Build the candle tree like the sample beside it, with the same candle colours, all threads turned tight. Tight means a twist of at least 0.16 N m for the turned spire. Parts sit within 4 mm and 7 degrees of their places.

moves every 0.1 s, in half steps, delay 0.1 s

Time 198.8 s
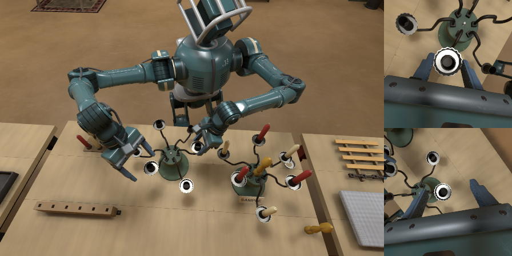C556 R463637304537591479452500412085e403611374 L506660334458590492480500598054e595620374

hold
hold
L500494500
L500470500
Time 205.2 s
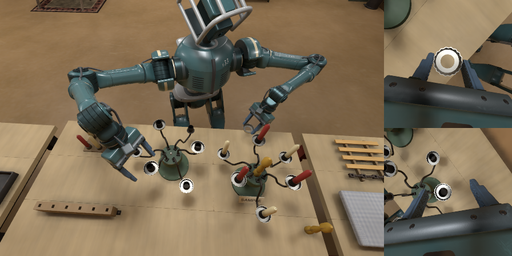C556 R463637304537591479452500412085e403611374 L569685376462591483459500591056e650635434

L369458516501534502500
L367458508501532502500
L371460500499532503500
L373462488498530501500e399470383
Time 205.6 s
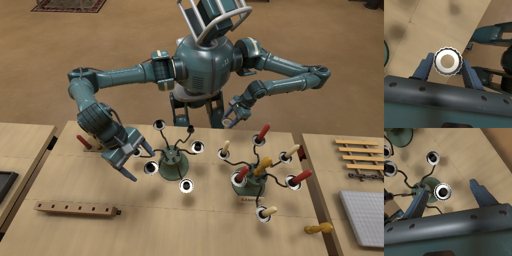C556 R463637304537591480452500412085e403611374 L541676379459591493482500598056e639630405

L376464476500528500500e390472397
L391472464501524502500e400484422
L414482457499520503500
L447494459499512503500
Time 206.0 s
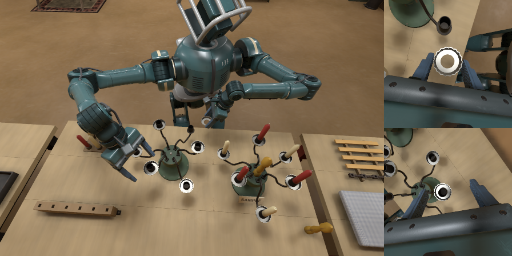C556 R463637304537591480452500412085e403611374 L517669373458591502502499600056e616624383

L474502467
L490504480
hold
hold
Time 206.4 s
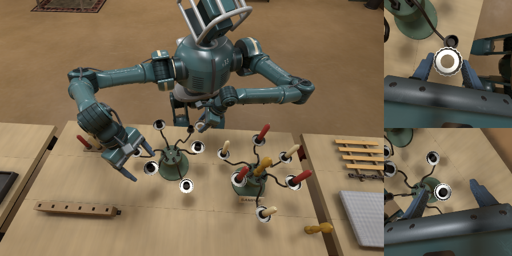C556 R463637304537591479452500412085e403611374 L511669368458591503506500600056e608625378

hold
L479500502
L457500506
L449502507
L455504507
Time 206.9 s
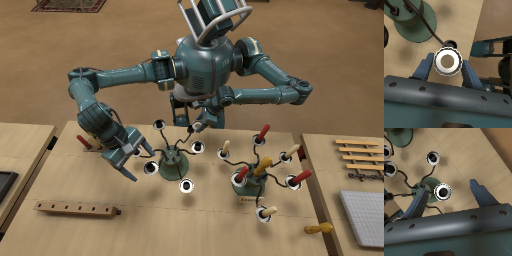C556 R463637304537591480452500412085e403611374 L506669368458591503506500600056e604625377

L472508505
L486512503
L496516500
L500520500
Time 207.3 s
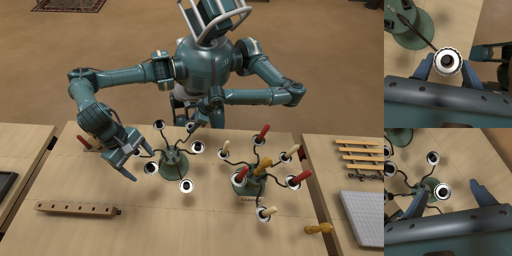C556 R463637304537591480452500412085e403611374 L500671369458591503506500600056e598625374

L500514500
hold
L500500500
hold
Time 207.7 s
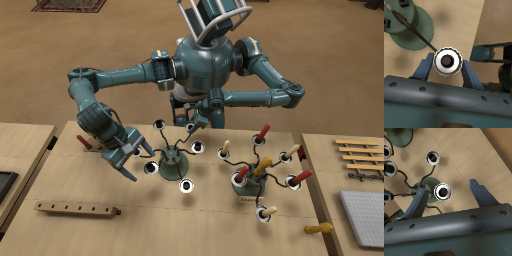C556 R463637304537591480452500412085e403611374 L500674369458591503506500600056e598626374

L502502499
L500516500
L499530498
L499526498
L500516500
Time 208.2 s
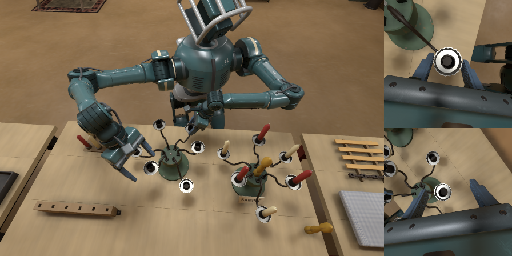C556 R463637304537591480452500412085e403611374 L500678369458591503506500600056e598628374

hold
L500502500499502498514
hold
L500502500500500500500
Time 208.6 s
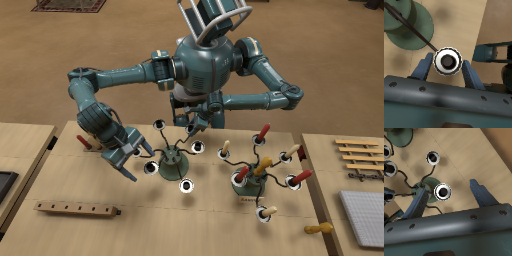C556 R463637304537591479452500412085e403611374 L500679369458591503506500600063e598629374

L500500500
L500494500
L500470500
L504446500500498500500
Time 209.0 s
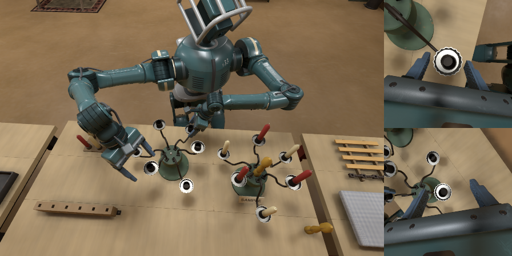C556 R463637304537591480452500412085e403611374 L500678369458591503506500600070e598629374

L533440496501484497500
L566448493500468496495
L598462491500454494500e582456545
L620474489501442493500e593460560
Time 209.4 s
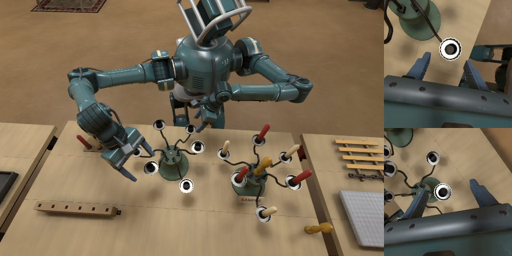C556 R463637304537591480452500412085e403611374 L509666368460592496490500600065e604622377

L632480486505436491500e597470569
L633486488505438491500e587482573
L636488489505436491500e581484580
L636492491507436491500
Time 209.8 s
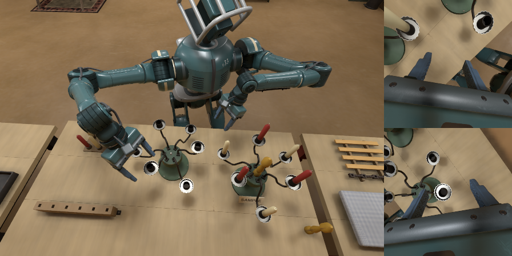C556 R463637304537591480452500412085e403611374 L537662365471594482447500584065e624615391

L636492491508436493500
L638494490508434493500
L638496490510434494500
L637498493510436494500e539508577
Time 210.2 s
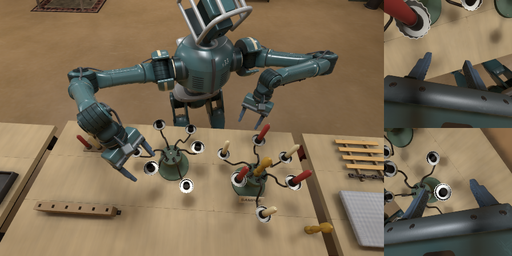C556 R463637304537591480452500412085e403611374 L566660363486596476413500550065e639615409

L638498495509436496500e532508575
L636496495509436496500
L638498495510434498500
L635500493511436500500
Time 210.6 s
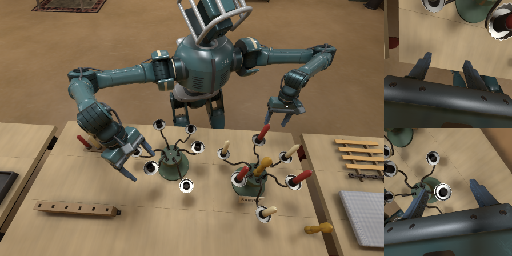C556 R463637304537591479452500412085e403611374 L595660362499598479400499504065e647618426

L634500496511436500500
L632502497511434500500
L632502497510434503500
L634502496508436503500e502500516
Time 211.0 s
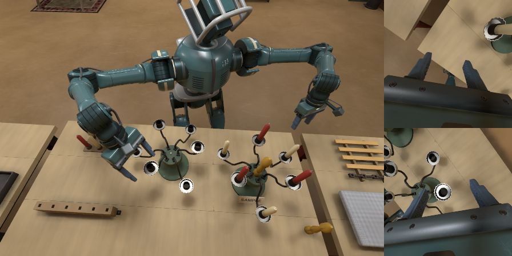C556 R463637304537591479452500412085e403611374 L623659361505599488410499457065e650621434

L632502497508436503500
L630502496508436503500
L629504494507436506500
L624504493505438507500
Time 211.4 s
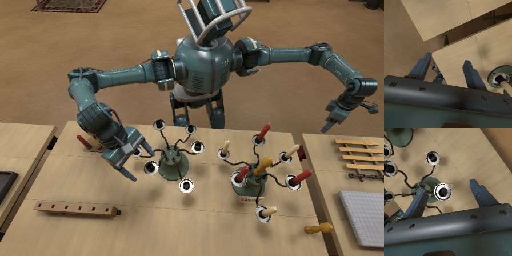C556 R463637304537591479452500412085e403612374 L652660360505600496440500420065e650622436

L612504494504444505500
L595506495503454503500
L567506495501466504500
L542506496501480502500
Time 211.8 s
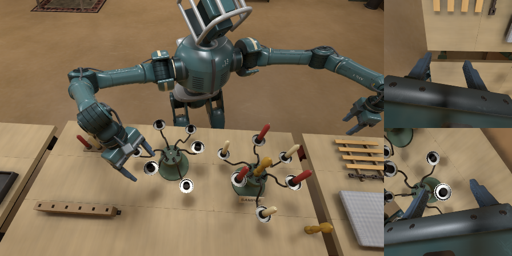C556 R463637304537591479452500412085e403612374 L674660359500600500475500403065e648621429

L520504496
L505502496499498498500
hold
L500500500
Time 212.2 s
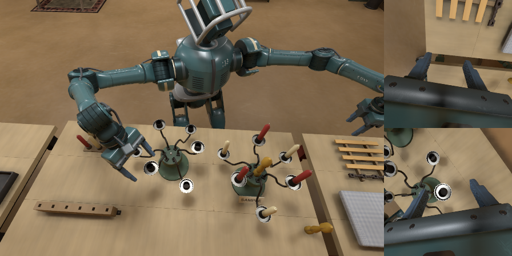C556 R463637304537591479452500412085e403612374 L678661358500600500481500402065e647621425

B500500499
B500502493
B500505482
B500510469
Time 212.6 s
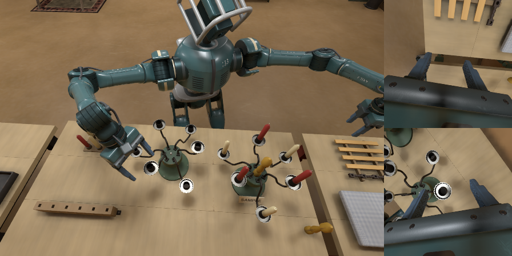C556 R461637305537591479451500413085e403612375 L677661356500600500480500402065e648621425

B501514457
B501518446
B501520437
B502522431
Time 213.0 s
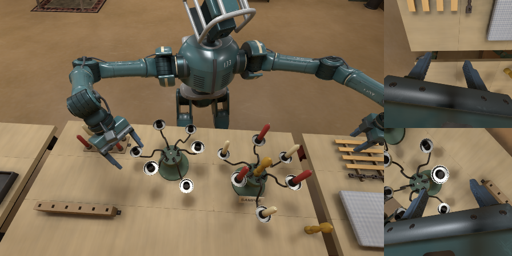C556 R447637317533591473437500422085e400612397 L668661332500600500464500407065e650621404

B502523426
B502524423
B502524424
B502523427
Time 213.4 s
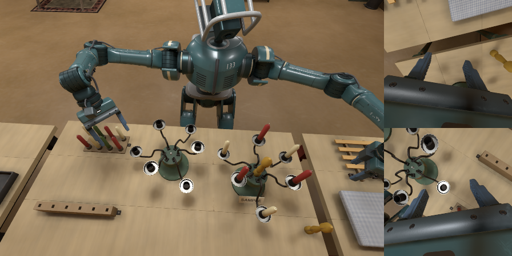C556 R432637334527591467423500436085e401612418 L651661306500600500446500416065e649621383

B502522431
B502520438
B501517446
B501514457
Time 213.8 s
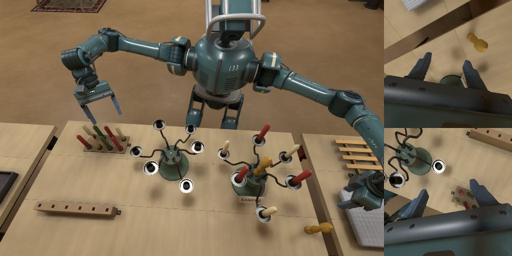C556 R420637356519591462411500454085e410612448 L628661281500600500429500429065e641621354

B500510468
B500506481
hold
hold
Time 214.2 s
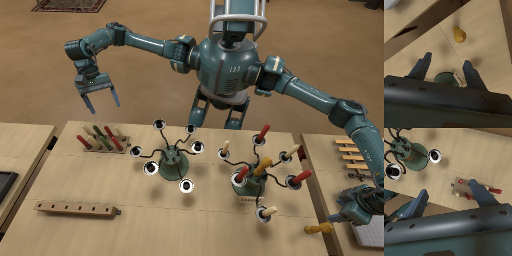C556 R417637363517591461408500460085e413612456 L620661275500600500425500434065e637621346

hold
hold
L504506488500490500500
L507516474500480500500
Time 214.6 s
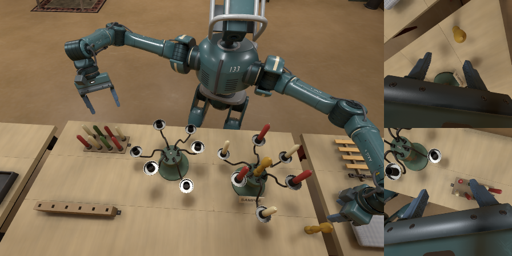C556 R417637363517591461408500460085e413612455 L621661274500600500427500432065e637621346

L509532462500470500500
L509544458500466500500
L506540467499476498500
L503528481499486498500
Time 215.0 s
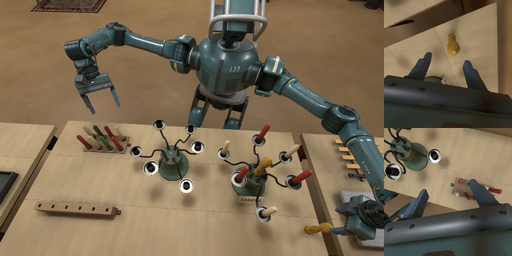C556 R417637363517591461408500460085e413612455 L622669266500600500442500419065e630623341

L502514495
L501504497
hold
hold
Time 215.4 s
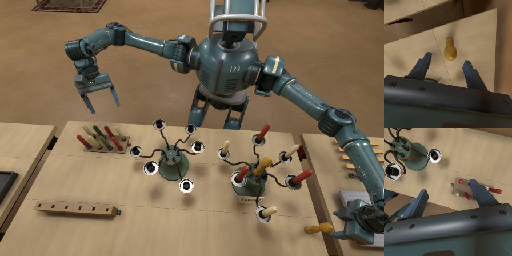C556 R417637363517591461408500460085e413612455 L623671265500600500445500417065e627624340

L497520499
L496542495
L496554495
L496552495500500500490
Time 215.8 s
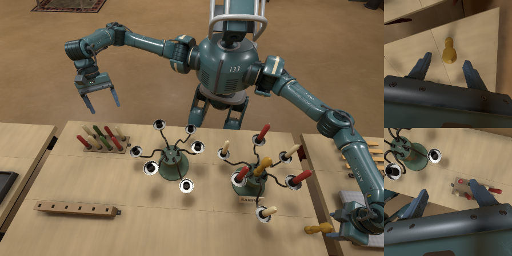C556 R417637363517591461408500460085e413612455 L622679264500600500445500417065e627628339

L499544496
L499536498500500500483
L500522500
L500510500
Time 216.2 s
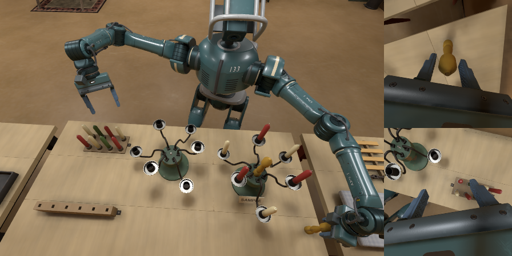C556 R417637363517591461408500460085e413612455 L621686264500600500445500417042e626630339

L500504500
L500502500
L500502500500500500460
L500500500500500500460
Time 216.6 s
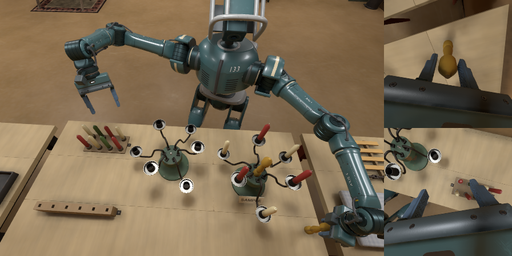C556 R417637363517591461408500460085e413612455 L621687264500600500445500417033e627631339

L500500500500500500467
hold
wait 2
L500484500
L498468501
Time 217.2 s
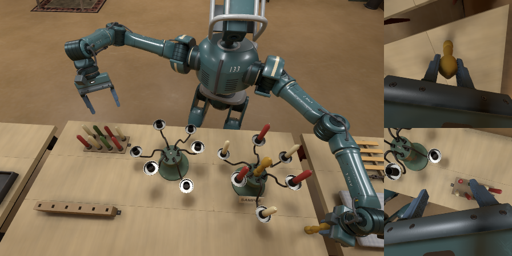C556 R417637363517591461408500460085e413612455 L621687264500600500445500417031e627631339

L490452506
L479440513500498500500
L461420522500496500500
L444404531501496502500
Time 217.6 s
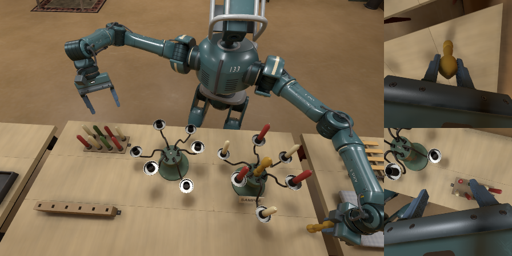C556 R417637363517591461408500460085e413612455 L618675266500600500446500416031e629625340

L433398537501496502500
L429402539500496500500
L428406540500496500500
L426408542503494501500
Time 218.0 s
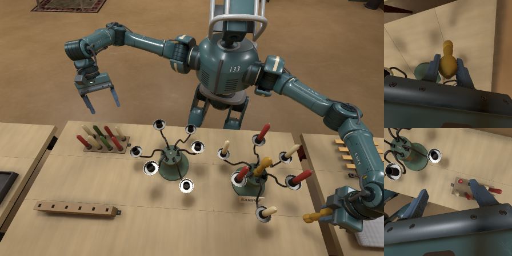C556 R417637363517591461408500460085e413612455 L606657273500600499448500415031e630619342

L423408544503494501500e475452501
L421410544500496500500e473440507
L419412545500496500500e467428513
L419414545501494502500e460420518
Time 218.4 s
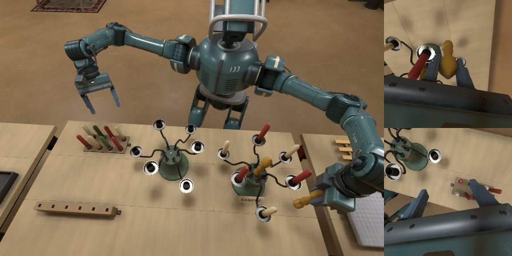C556 R417637363517591461408500460085e413612455 L590637282500600500451500413031e626609343

L417416546501494502500e452422521
L414418549500494500500e446430521
L414424549500494500500e443444519
L410428551501494502500e437446521
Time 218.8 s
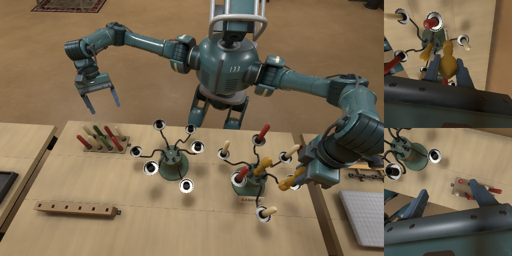C556 R417637363517591461408500460085e413611455 L572619293500600500455500411031e616592347

L407434554501494502500e434452522
L404438556500494500500e428460520
L400452557500494500500e428470518
L396468559500494500500
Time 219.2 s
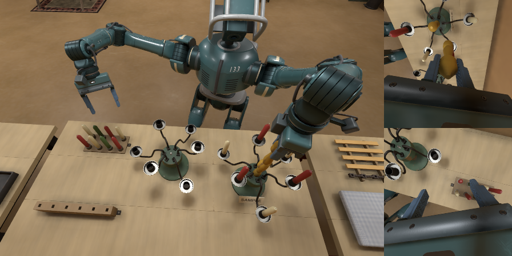C556 R417637363517591461408500460085e413611455 L553604304500600500459500409031e601582351

L396496559500494500500
L400526557501494502500
L420566547501494502500
L442594532
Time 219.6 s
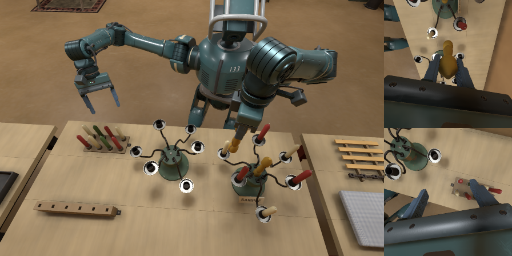C556 R417637363517591461408500460085e413612455 L530603317500600500464500407031e588579354

L464606519501498502500
L482600509
L493582505
L496552501
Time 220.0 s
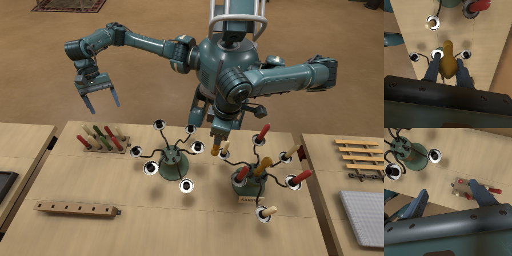C556 R417637363517591461408500460085e413612455 L522624322500600500466500406031e590583350

L488510503
L475474508
L439464520500498500500
L406476529e405492525
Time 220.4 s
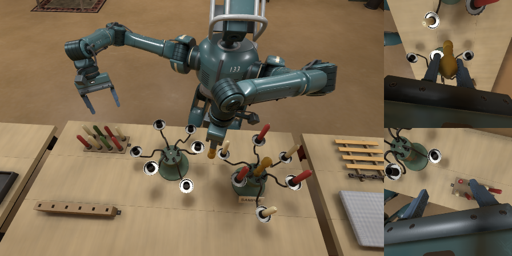C556 R417637363517591461408500460085e413612455 L519628323500600500466500406031e589584349

L387498534
L385516535
L387534534500498500500
L392546532
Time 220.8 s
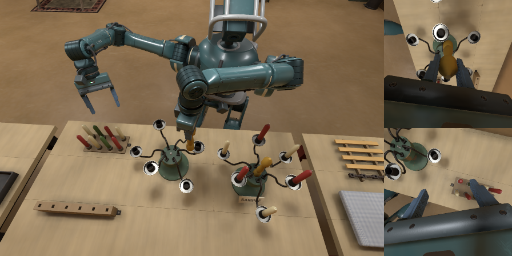C556 R417637363517591461408500460085e413612455 L497626330500600500467500406031e566585354

L412554527498498501500
L436556519
L463548510
L483538505
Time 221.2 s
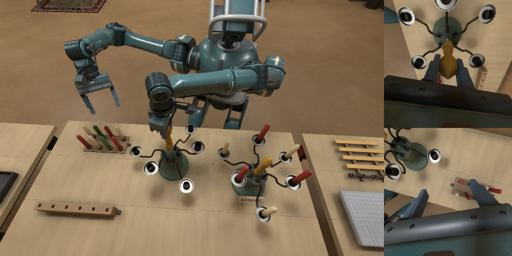C556 R417637363517591461408500460085e413612455 L477639337501600500468500405031e547596360

L494520500
hold
hold
hold
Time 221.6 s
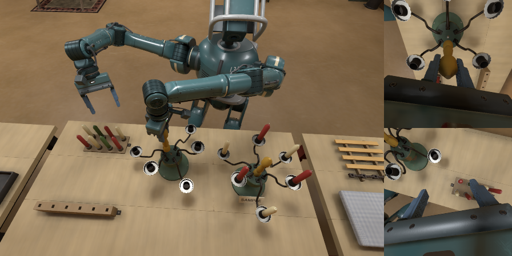C556 R417637363517591461408500460085e413612455 L475643337500600500468500405031e546597359

L508502499
L516508498
L519516499
L514524499
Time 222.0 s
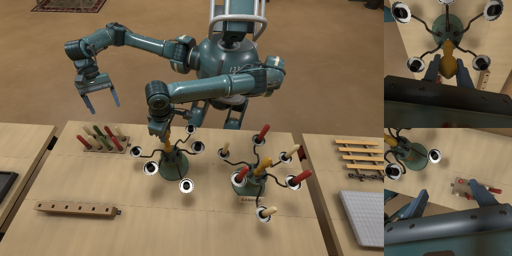C556 R417637363517591461408500460085e413612455 L477644336500600500468500405031e548596358

L508530499
L503532501
L501528502
L500522500
